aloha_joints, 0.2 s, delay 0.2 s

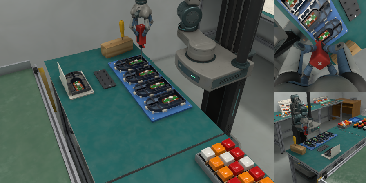R joints 99 -80 -11 126 0 65 67, 278 -251 1007, 0 0 -100, 5 -100 0, 35, tips 0 -28 156, 26 0 157, 0 27 157, -28 0 157. Torso joints 581. Base. Camera 936 941 1675, -37 -69 -62, -88 47 -1
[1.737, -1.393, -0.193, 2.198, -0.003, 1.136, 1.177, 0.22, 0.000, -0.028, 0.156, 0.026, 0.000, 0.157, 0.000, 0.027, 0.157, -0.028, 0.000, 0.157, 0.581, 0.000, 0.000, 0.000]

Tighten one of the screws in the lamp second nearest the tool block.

[1.736, -1.393, -0.194, 2.196, -0.003, 1.138, 1.143, 0.13, 0.000, -0.007, 0.146, -0.008, -0.004, 0.137, 0.000, -0.006, 0.137, 0.006, -0.004, 0.137, 0.581, 0.000, 0.000, 0.000]
